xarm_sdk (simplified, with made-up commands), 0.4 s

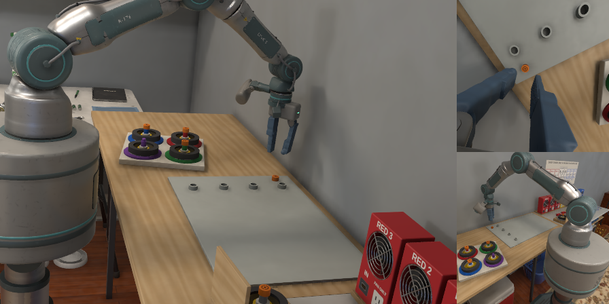R 701 183 107, -1 1 -100, -72 70 1, 31. Base. Camera 40 -1373 676, 30 89 -33, 95 -28 11
arm.set_servo_cartesian([701.0, 183.1, 107.3, 179.6, 0.0, -134.2])
arm.set_gripper_position(292)
base.move(0.0, 0.0, 0.0)

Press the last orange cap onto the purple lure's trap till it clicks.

arm.set_servo_cartesian([706.1, 179.3, 55.6, 180.1, 0.2, -133.9])
